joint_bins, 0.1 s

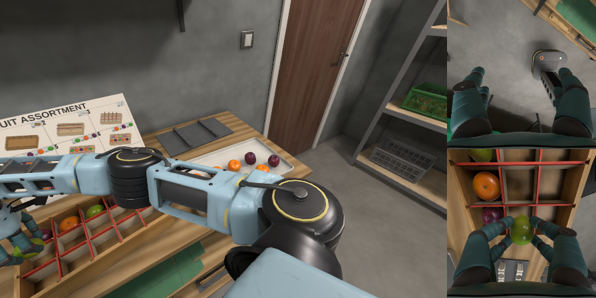R joints 82 3 -73 44 -108 96 61, 596 -49 104, 0 0 -100, -93 37 0, 23, tips 19 -19 131, 19 20 131, -19 23 131, -19 -22 131. L joints 28 120 -6 119 -55 98 -68, 321 386 296, 0 0 -100, 0 -100 0, 112, tips 19 66 131, 19 -66 131, -19 -66 131, -19 66 131. Torso joints 643. Base. Head -62 38. Camera 94 -74 557, 36 -70 -61, -89 -46 0

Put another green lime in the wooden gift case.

128 128 128 128 128 128 128 18 128 128 128 128 128 128 128 128 128 128 128 128 128 128 128 128 128 128 128 255 128 128 128 128 128 128 128 128 128 128 128 128 128 128 128 128 128 128
